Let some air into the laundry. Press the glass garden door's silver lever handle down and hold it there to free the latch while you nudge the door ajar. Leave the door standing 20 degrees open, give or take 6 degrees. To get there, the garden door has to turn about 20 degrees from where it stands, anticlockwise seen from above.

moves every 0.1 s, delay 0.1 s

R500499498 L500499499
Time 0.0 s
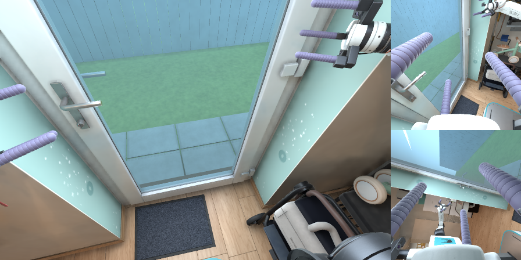C550 R574557378409507540539542582116e651586262 L430570312574507567568487427116e362586175

R500500499
R500502499
R499504499e500505501 L499499498e499505502
R499507498e500509501 Le498508503
R500509498e500510501 Le498509504
R500511499e500511501 L500498499e497510504
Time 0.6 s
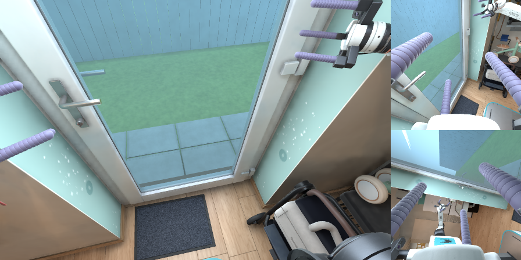C550 R574557378409507540539542582116e651586262 L430568311574507567568487427116e361585175

R500513499e500514501 Le497511505
R500516499e500517501 Le497513506
R500516498e500517500 Le497514506
R500518498e500518500 Le497515506
R500519498e500518500 Le496514507
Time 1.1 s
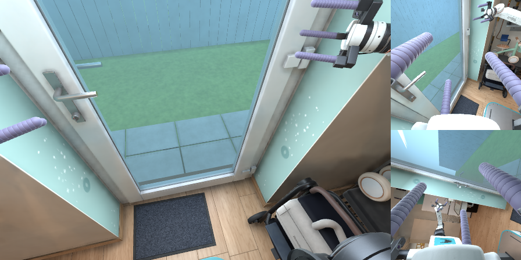C550 R574557378409507540539542582116e651586262 L430559312574507567568487427116e360584178

R500520499e500519500 Le496515508
R499520499e500519501 Le496514508
R499520499e500519500 Le496514508
R500520498e500519500 Le496515508
R500518498e500518500 Le496514508
